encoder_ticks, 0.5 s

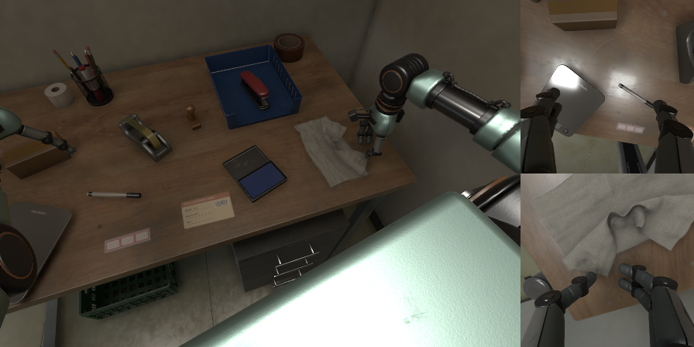R joints -7 66 97 65 -86 34, 402 -522 45, 0 0 -100, 89 -46 0, 30, tips 0 -24 146, 12 23 147, -12 23 146. L joints 56 0 58 0 -114 90, 656 237 160, 0 0 -100, 0 -100 0, 126, tips 0 75 145, 12 -74 147, -12 -74 147. Torso joints 779. Camera 116 -35 647, 48 -26 -84, -47 -88 0
1970,2798,3155,2790,1068,2435,30,0,-24,146,12,23,147,-12,23,146,2688,2048,2706,2047,751,3072,126,0,75,145,12,-74,147,-12,-74,147,779

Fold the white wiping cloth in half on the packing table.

1970,2763,3147,2745,1066,2426,38,0,-28,146,12,27,147,-12,27,146,2688,2048,2706,2047,750,3072,126,0,75,145,12,-74,147,-12,-74,147,779
